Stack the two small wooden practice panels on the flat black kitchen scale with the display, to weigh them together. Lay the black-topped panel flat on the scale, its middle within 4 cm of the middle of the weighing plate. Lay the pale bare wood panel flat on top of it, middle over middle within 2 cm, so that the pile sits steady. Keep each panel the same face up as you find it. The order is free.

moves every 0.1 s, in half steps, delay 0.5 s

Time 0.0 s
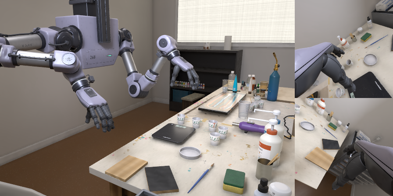C516 R457583448500600500584500446096t515488623i526605624m505606625r484606622l460602603e360515440 L543562519500600500416500554096t515512623i526395624m505394625r484394622l460398603e488578566

hold
Rt500499500i500502499
Rt500492497i501510495m500506497r500503499l500501500
Rt500483491i502517490m500512493r499509495l499506496
Rt500478486i503523484m500520486r498518488l497513490
Rt500483488i502520483m500519485r498519486l495520482
Rt500490491r498517486
Ri501506493m500508493
Rr499505495
Rt501500500i500500501m500500501r500499500l499503496
R509504496507504496500t500504503i499496504m500495505r501495505l501495505
R523512491521510488500t500507505i499492507m500491508r501491508l502492508
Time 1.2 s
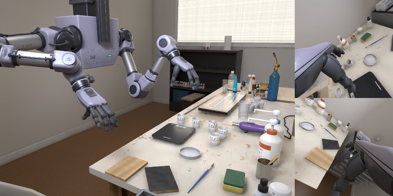C516 R457583448500600500584500446096t515466611i528626611m505625612r482623611l458613595e360515440 L543562519500600500416500554096t515512623i526395624m505394625r484394622l460398603e488578566

R532520485533514481500t500509508i499490508m500489508r501490509l502490510
R539524480539518474500t500511508i499489508m500489508r501489508l501496504
R542524479545522467500t500511507i499489508m500489508r501490507l501497502
R540524478548526462500t500509504i500496503m500495503r501495504
R533522475545532457500i500496503m500496503r500496503
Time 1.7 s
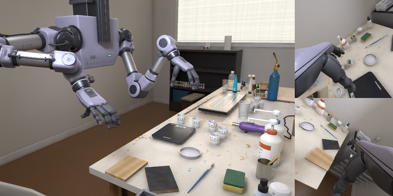C516 R458583448501600502584500445096t515463607i529631606m505631608r481630604l456620588e360516440 L543562519500600500416500554096t515512623i526395624m505394625r484394622l460398603e488578566

R526518475542536452500t500498498i500497502
R516514477538540449500t500498498
R503506476534544448500t499500500i500499500m500499500
R491498477533550446500t500507502i500497501m500498500
R482494479529554445500t500501501i500501500m500499500e468568577
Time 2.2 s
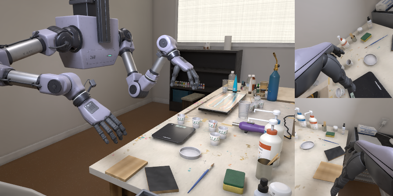C516 R469589445529589536573504432096t515479619i527616618m505615620r483615616l459607600e357531444 L543562519500600500416500554096t515512623i526395624m505394625r484394622l460398603e488578566

R475488482531558448500t500503501i500498501m500499500
R470482481536558451500t500506502i500497502m500498501
R470480481543556455500t500498500i500500501m500501500l500502499
R475480482551550456500t500496499i500502500
R483482486557544458500i500502499l499502498
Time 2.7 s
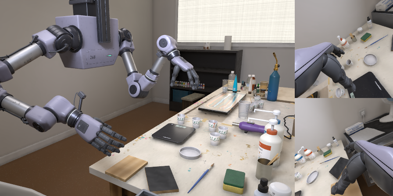C516 R474589438578549540543504410096t515481619i527613620m505613621r483613618l460605601e351545456 L543562519500600500416500554096t515512623i526395624m505394625r484394622l460398603e488578566

R490480483561538457500l499503498
R493484484566534454500
R499488485567530452500
R505492487568528454500
R510496490569526458500
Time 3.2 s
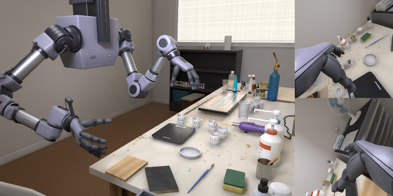C516 R467583431600501500499530405096t515482620i527613621m505613622r483613618l459607600e346564481 L543562519500600500416500554096t515512623i526395624m505394625r484394622l460398603e488578566

R518502494571524461500
R524508495572524465500
R530512497575524470500
R533514499576522474500
R534514502574522480500
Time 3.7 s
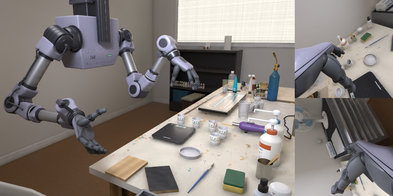C516 R465579425588473460499581441096t515481619i527613620m505613621r483613618l459609598e356580499 L543562519500600500416500554096t515512623i526395624m505394625r484394622l460398603e488578566

R536516504573522486500
R539520507572524490500
R539522507571526494500
R539522509568526497500
R541524509566526501500
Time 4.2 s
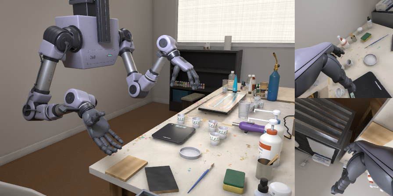C516 R471582423567488427522598504096t515481619i527613620m505613621r483613618l459609598e373588501 L544562519500600500416500554096t515512623i526395624m505394625r484394622l460398603e488578566

R543526510563528502500
R543526510561532502500
R541526509559532503500
R541526509555534502500
R541526509551534502500
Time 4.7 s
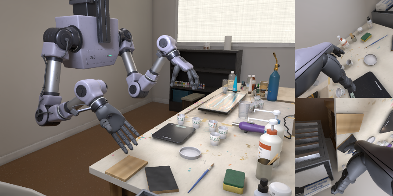C516 R481589425549535420538574556096t515481619i527613620m505613621r483613618l459609598e393590490 L543562519500600500416500554096t515512623i526395624m505394625r484394622l460398603e488578566

R540528511547534503500
R542528512545538502500
R543528510541538501500
R539526509537538500500
R539526509533538499500
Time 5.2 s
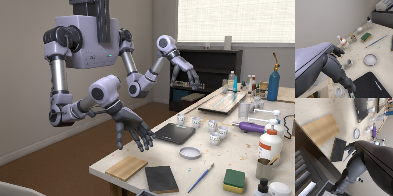C516 R492598428527576440557537573096t515481619i527613620m505613621r483613618l459609598e412587482 L543562519500600500416500554096t515512623i526395624m505394625r484394622l460398603e488578566

R537526509531538501500
R535526510527538500500
R533526508525538500500
R529524507521534499500
R525522506518532500500
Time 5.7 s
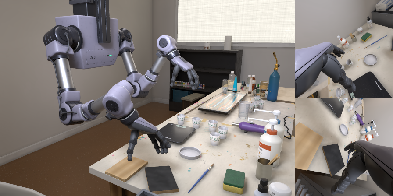C516 R502606432510595469580511559096t515481619i527613620m505613621r483613618l459609598e423584480 L543562519500600500416500554096t515512623i526395624m505394625r484394622l460398603e488578566

R521520505516528500500
R514512503511518498500
hold
hold
hold
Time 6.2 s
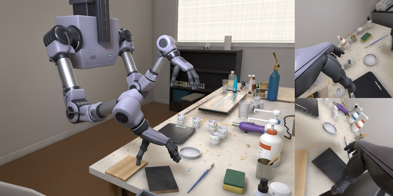C516 R511613435503600492596500528096t515481619i527613620m505613621r483613618l459609598e430582482 L543562519500600500416500554096t515512623i526395624m505394625r484394622l460398603e488578566

R498510500
R496524499
R494540501500502500500
R496548501
R498546501
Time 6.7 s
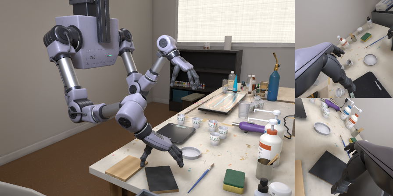C516 R514616436502600500599497515096t515481619i527613620m505613621r483613618l459609598e431582483 L543562519500600500416500554096t515512623i526395624m505394625r484394622l460398603e488578566

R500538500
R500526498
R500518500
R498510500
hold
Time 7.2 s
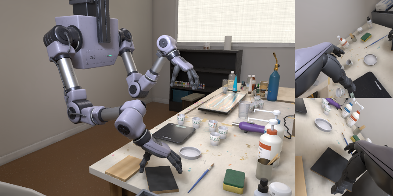C516 R513624436503600500599497514096t515481619i527613620m505613621r483613618l459609598e430583484 L543562519500600500416500554096t515512623i526395624m505394625r484394622l460398603e488578566

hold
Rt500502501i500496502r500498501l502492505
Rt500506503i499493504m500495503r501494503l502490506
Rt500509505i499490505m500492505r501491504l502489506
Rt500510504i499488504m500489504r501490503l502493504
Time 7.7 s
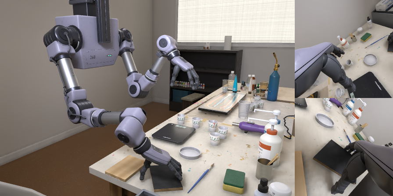C516 R514630436504600500599496514096t515481619i527613620m505614621r483613618l459609598e430583485 L543562519500600500416500554096t515512623i526395624m505394625r484394622l460398603e488578566

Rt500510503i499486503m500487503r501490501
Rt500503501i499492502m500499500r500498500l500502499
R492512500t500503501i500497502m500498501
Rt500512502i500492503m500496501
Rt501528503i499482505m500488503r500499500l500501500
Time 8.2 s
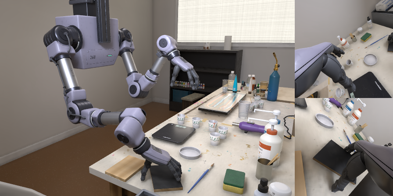C516 R514629436505600500599495514096t515486622i526610622m505612622r484608621l461600604e429584485 L544562519500600500416500554096t515512623i526395624m505394625r484394622l460398603e488578566

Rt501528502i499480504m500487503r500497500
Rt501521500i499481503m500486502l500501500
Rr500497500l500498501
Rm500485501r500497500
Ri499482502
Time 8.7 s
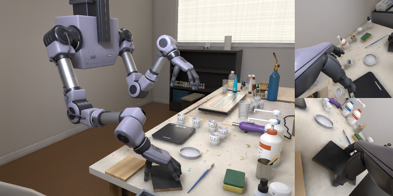C516 R514629436505600500599495514096t515496625i526606624m505610623r484602622l461597606e429584485 L544562519500600500416500554096t515512623i526395624m505394625r484394622l460398603e488578566

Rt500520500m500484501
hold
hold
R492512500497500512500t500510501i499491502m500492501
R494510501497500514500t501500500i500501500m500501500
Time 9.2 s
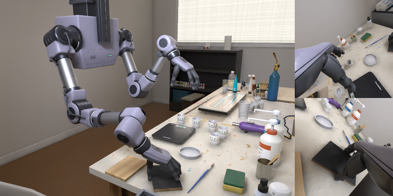C516 R514629436506600501599494514083t515507627i526602625m505609625r485597622l462595607e429584485 L544562519500600500416500554096t515512623i526395624m505394625r484394622l460398603e488578566

R493506503497500514500t500499500r500501500l500501500
R495500503t500499500i500501500
R503490507498502508500t500498500m500500499r500502500l500502499
R507484512t500498500i500501500m500500499r500502500
R511484513500502502500t500494499i500505499m500504497r499506500l499505497
R512490511t500483495i501508496m500507495r499512498l498510494
Rt500480493i501508496m500507495r499513496l498511494
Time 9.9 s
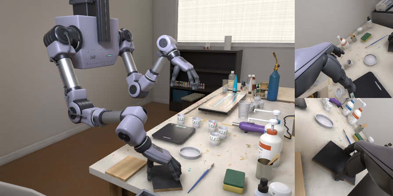C516 R514628436502600500599498514086t515506627i526603625m505611624r485597622l462595607e431583485 L543562519500600500416500554096t515512623i526395624m505394625r484394622l460398603e488578566

Rt500483494i501508496m500504498r499509496
R500500500t500491496m500501500
Rt500496498m500498501l499504497
R500502502t500498499m500497502
R502512500500500498500m500497502l499503498
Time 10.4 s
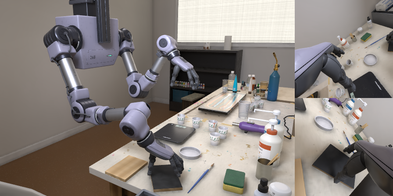C516 R516625438499600499599501513096t515498626i526608624m505614621r484604622l461597606e434583487 L543562519500600500416500554096t515512623i526395624m505394625r484394622l460398603e488578566

R506522499501500494500m500497502l500502498
R504524499
R500522500
R500514500
hold
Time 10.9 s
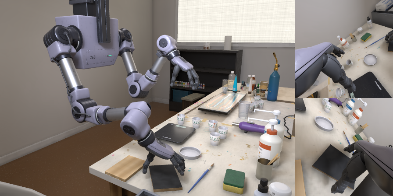C516 R516625439499600499599501513096t515482619i527611622m505616620r483613618l459607600e434583487 L543562519500600500416500554096t515512623i526395624m505394625r484394622l460398603e488578566

hold
Rt500502501i499494502m500498501r500499501l500499501
Rt500505503i499490503m500494503r500495503l501496504
Rt500508504i499493502m500491503r501492504l502493505
Rt500510504i500502499m500490502r501490503l502491505
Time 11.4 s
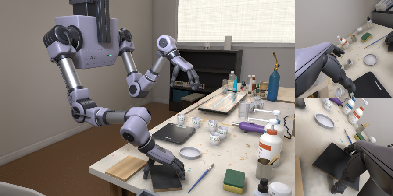C516 R517631439502600500599498513096t515481619i527611622m505614622r483613618l459608598e433583487 L543562519500600500416500554096t515512623i526395624m505394625r484394622l460398603e488578566

Rt500500499m500489501r501489501l502492505
Rt500507502i500499500m500502500r500495500l501497502
Rt500517504i499492502m500502500
Rt501530505i499486503m500499501
Rt501533505i499486503
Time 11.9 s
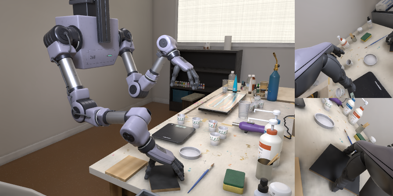C516 R517631439502600500599498513096t515485622i525600626m505606624r484607621l460603602e433583487 L543562519500600500416500554096t515512623i526395624m505394625r484394622l460398603e488578566

Rt501533505i499483503m500495501r500499500l500499501
Rr500493501
Rt502531504
hold
R501502502
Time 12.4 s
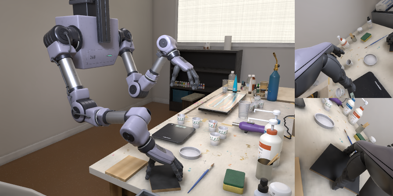C516 R517630439502600500599498513096t514489623i525600626m505602625r484601621l461599605e433583487 L543562519500600500416500554096t515512623i526395624m505394625r484394622l460398603e488578566

R501492502503500497500
R500476500
R499456498501500496500
R500442498
R500450500t502529504i498481503m500496501
R500464498
R500482498
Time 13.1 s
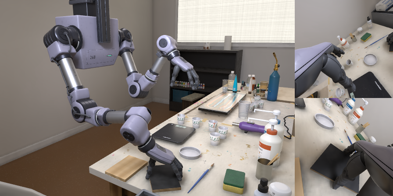C516 R517630439502600501599498513096t514490624i525601626m505601626r484601621l461597606e433583487 L543562519500600500416500554096t515512623i526395624m505394625r484394622l460398603e488578566

hold
hold
hold
Rt502531504i498479502m500492500r500495501l500499501 B500502500
Rt500516499i500495498r500497500l500498501 B498509500
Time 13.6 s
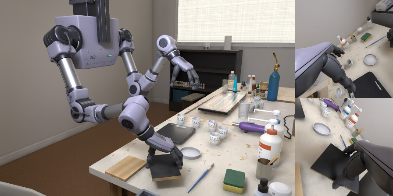C516 R517618439503600501599497513096t515490624i525600626m505601626r484600621l461597606e433583486 L543562519500600500416500554096t515512623i526395624m505394625r484394622l460398603e488578566

Rt499477497i502519497m500502499r500502499l500501499 B500500500
Rt499476497i502517498m500503499l500499500
Rt499488498i501507498m500500499
Rt500515499i499490500m500494500
Rt501530498i499484500m500491500
